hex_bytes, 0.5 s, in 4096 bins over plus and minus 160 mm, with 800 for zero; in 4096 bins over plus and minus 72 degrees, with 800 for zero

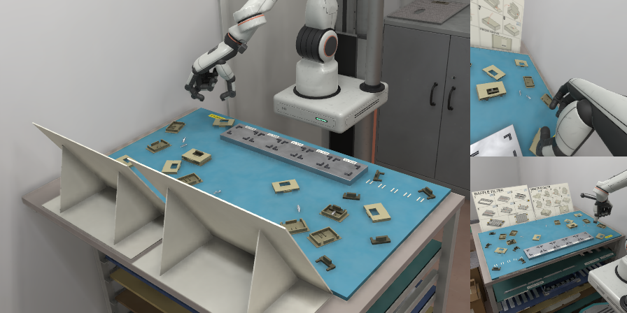R -128 784 1744, 0 100 -1, -99 0 10, 30, tips 23 31 156, 23 102 158, 9 62 106, -14 57 94, -30 56 85. Base. Camera 904, -4 50 87, 100 7 0

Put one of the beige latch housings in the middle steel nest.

6E7D95AF57FE7FF948C79800800800800800800800800800800800800800800800800800800
